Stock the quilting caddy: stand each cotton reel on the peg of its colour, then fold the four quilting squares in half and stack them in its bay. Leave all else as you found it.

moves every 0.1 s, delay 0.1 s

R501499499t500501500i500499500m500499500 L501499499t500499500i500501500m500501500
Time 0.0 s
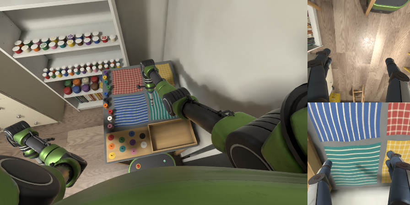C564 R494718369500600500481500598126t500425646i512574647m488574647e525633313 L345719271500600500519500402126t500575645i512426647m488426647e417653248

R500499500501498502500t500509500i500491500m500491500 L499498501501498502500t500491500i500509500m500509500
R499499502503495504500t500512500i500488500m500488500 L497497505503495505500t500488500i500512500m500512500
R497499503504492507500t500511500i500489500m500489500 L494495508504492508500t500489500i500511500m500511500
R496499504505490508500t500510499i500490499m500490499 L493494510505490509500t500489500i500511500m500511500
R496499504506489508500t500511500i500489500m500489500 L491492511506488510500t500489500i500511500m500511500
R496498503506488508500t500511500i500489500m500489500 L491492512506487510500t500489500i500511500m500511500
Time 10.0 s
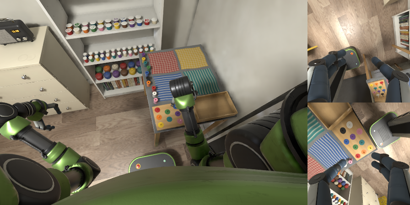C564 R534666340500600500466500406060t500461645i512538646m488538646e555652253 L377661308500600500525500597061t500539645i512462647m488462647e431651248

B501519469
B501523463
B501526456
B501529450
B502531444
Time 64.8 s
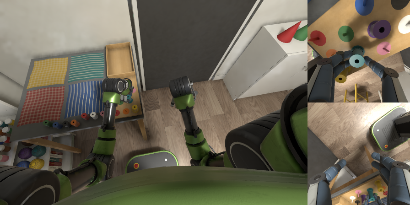C564 R529669341500600500467500405060t500461645i512538646m488538646e552655255 L459688354500600500542500591023t500518645i512478646m488480646e443654254

L500507499
L500506500
L500506499
L500505499
L500499499t500487495i500514495m500511496
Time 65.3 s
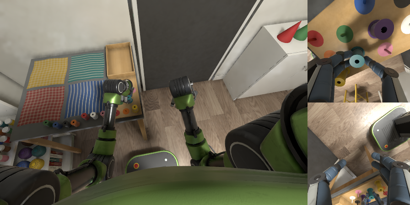C564 R529669341500600500467500405060t500461645i512538646m488538646e552655255 L459691354500600500542500591023t500518645i512478646m488480646e443654254

Lt500486495i500515495
hold
hold
hold
hold
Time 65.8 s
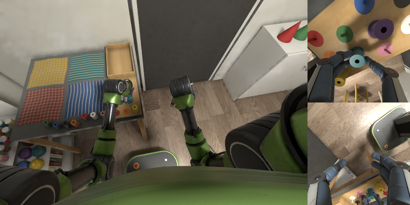C564 R529669341500600500467500405060t500461645i512538646m488538646e552655255 L459690354500600500542500591022t500518645i512478646m488480646e443654254

Lt500488496i500512496m500509497
Lt500495499i500505499m500504499
Lt500501500i500499500m500499500
Lt500502500i500498500m500498500
L500500499t500503500i500497500m500497500
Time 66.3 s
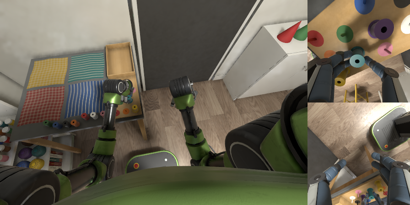C564 R529669341500600500467500405060t500461645i512538646m488538646e552655255 L459690354500600500542500591025t500520645i512477646m488479646e443654254

Lt500504500i500496500m500496500
Lt500513500i500489500m500489500
Lt500513500m500489501
Li500494501
Lt500505500
